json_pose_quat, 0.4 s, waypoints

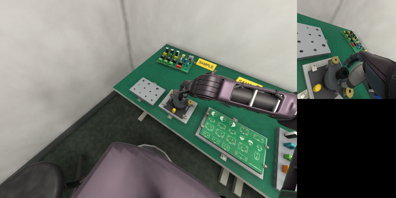R 431 32 856, 0 0 -100, 92 39 0, 42, tips 12 12 105, 20 67 106, 5 67 105, -8 34 55, -18 34 49. Base. Camera 111 34 1248, 47 28 -84, 51 -86 0
{"arm": {"position": [0.431, 0.032, 0.856], "rotation": [0.001, -0.550, -0.835, -0.001], "gripper": 0.042, "thumb": [0.012, 0.012, 0.105], "index": [0.020, 0.067, 0.106], "middle": [0.005, 0.067, 0.105], "ring": [-0.008, 0.034, 0.055], "little": [-0.018, 0.034, 0.049]}, "base": [0.000, 0.000, 0.000]}

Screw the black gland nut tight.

{"arm": {"position": [0.440, 0.037, 0.857], "gripper": 0.033, "thumb": [0.012, 0.011, 0.105], "middle": [0.005, 0.068, 0.105], "ring": [-0.009, 0.034, 0.055]}}
